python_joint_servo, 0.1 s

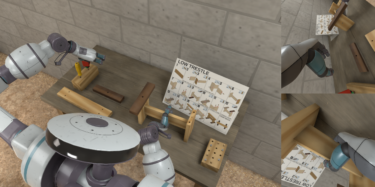R joints 40 10 -42 125 156 77 38, 676 19 98, 98 8 16, 16 2 -99, 24, tips 22 28 150, 30 81 151, 7 66 150. L joints 109 92 -70 112 106 -52 -65, 658 501 284, 51 19 -84, -34 94 1, 57, tips 21 -19 153, 30 -96 154, 6 -97 154. Torso joints 410. Base. Camera -73 -300 1222, 53 36 -77, 51 -86 -4
right.servo_j([0.705, 0.173, -0.738, 2.186, 2.731, 1.346, 0.664])
right.gripper.move(0.024)
right.move_thumb(0.022, 0.028, 0.150)
right.move_index(0.030, 0.081, 0.151)
right.move_middle(0.007, 0.066, 0.150)
left.servo_j([1.896, 1.599, -1.229, 1.948, 1.853, -0.910, -1.126])
left.gripper.move(0.057)
left.move_thumb(0.021, -0.019, 0.153)
left.move_index(0.030, -0.096, 0.154)
left.move_middle(0.006, -0.097, 0.154)
torso.move(0.410)
base.move(0.000, 0.000, 0.000)

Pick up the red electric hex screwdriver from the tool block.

right.servo_j([0.715, 0.169, -0.738, 2.191, 2.730, 1.363, 0.653])
right.gripper.move(0.010)
right.move_thumb(0.026, 0.072, 0.136)
right.move_index(0.030, 0.065, 0.148)
right.move_middle(0.007, 0.057, 0.147)
left.servo_j([1.951, 1.651, -1.299, 1.907, 1.849, -0.833, -1.214])
left.move_thumb(0.022, -0.019, 0.153)
left.move_middle(0.006, -0.097, 0.155)
torso.move(0.406)
